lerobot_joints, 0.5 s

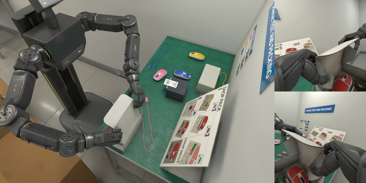R joints 67 62 -64 75 134 -48 -28, 610 -294 963, 6 64 -77, 86 36 36, 44, tips 12 11 104, 18 68 106, 3 68 105, -11 68 102, -23 70 92. L joints 96 18 -107 85 44 -16 93, 609 -122 962, 7 -63 -77, -87 34 -35, 44, tips 12 -11 104, 17 -68 105, 4 -67 105, -10 -68 102, -23 -70 92. Torso joints 645. Base. Camera 870 -537 1676, -30 55 -78, 88 48 -1
{"right_j1.pos": 67.1, "right_j2.pos": 62.4, "right_j3.pos": -64.0, "right_j4.pos": 75.0, "right_j5.pos": 133.7, "right_j6.pos": -48.3, "right_j7.pos": -28.4, "right_grip.pos": 55, "right_thumb_x.pos": 12.1, "right_thumb_y.pos": 11.0, "right_thumb_z.pos": 104.4, "right_index_x.pos": 17.7, "right_index_y.pos": 68.3, "right_index_z.pos": 105.5, "right_middle_x.pos": 3.5, "right_middle_y.pos": 67.7, "right_middle_z.pos": 105.2, "right_ring_x.pos": -10.6, "right_ring_y.pos": 68.0, "right_ring_z.pos": 102.4, "right_little_x.pos": -23.3, "right_little_y.pos": 70.3, "right_little_z.pos": 91.6, "left_j1.pos": 95.8, "left_j2.pos": 17.8, "left_j3.pos": -106.5, "left_j4.pos": 84.6, "left_j5.pos": 44.2, "left_j6.pos": -16.4, "left_j7.pos": 92.7, "left_grip.pos": 54, "left_thumb_x.pos": 12.0, "left_thumb_y.pos": -11.1, "left_thumb_z.pos": 104.5, "left_index_x.pos": 17.4, "left_index_y.pos": -67.5, "left_index_z.pos": 105.4, "left_middle_x.pos": 3.6, "left_middle_y.pos": -67.4, "left_middle_z.pos": 105.2, "left_ring_x.pos": -10.4, "left_ring_y.pos": -68.2, "left_ring_z.pos": 102.1, "left_little_x.pos": -23.2, "left_little_y.pos": -69.9, "left_little_z.pos": 91.9, "t1.pos": 644.8, "forward.pos": 0.0, "left.pos": 0.0, "turn_left.pos": 0.0}

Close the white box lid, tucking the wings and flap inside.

{"right_j1.pos": 57.7, "right_j2.pos": 66.5, "right_j3.pos": -61.7, "right_j4.pos": 80.7, "right_j5.pos": 138.0, "right_j6.pos": -43.9, "right_j7.pos": -34.8, "right_grip.pos": 54, "right_thumb_x.pos": 12.8, "right_thumb_y.pos": 11.2, "right_thumb_z.pos": 104.5, "right_index_x.pos": 17.5, "right_index_y.pos": 67.0, "right_index_z.pos": 105.5, "right_middle_x.pos": 3.5, "right_middle_y.pos": 68.2, "right_middle_z.pos": 105.1, "right_ring_x.pos": -10.7, "right_ring_y.pos": 67.7, "right_ring_z.pos": 102.4, "right_little_x.pos": -23.3, "right_little_y.pos": 70.1, "right_little_z.pos": 91.6, "left_j1.pos": 84.0, "left_j2.pos": 21.3, "left_j3.pos": -98.7, "left_j4.pos": 90.8, "left_j5.pos": 30.7, "left_j6.pos": -22.3, "left_j7.pos": 94.7, "left_grip.pos": 54, "left_thumb_x.pos": 12.5, "left_thumb_y.pos": -11.6, "left_thumb_z.pos": 104.5, "left_index_x.pos": 17.4, "left_index_y.pos": -66.6, "left_index_z.pos": 105.4, "left_middle_x.pos": 3.5, "left_middle_y.pos": -66.9, "left_middle_z.pos": 105.1, "left_ring_x.pos": -10.5, "left_ring_y.pos": -68.3, "left_ring_z.pos": 102.1, "left_little_x.pos": -23.1, "left_little_y.pos": -69.7, "left_little_z.pos": 91.9, "t1.pos": 644.8, "forward.pos": 0.0, "left.pos": 0.0, "turn_left.pos": 0.0}
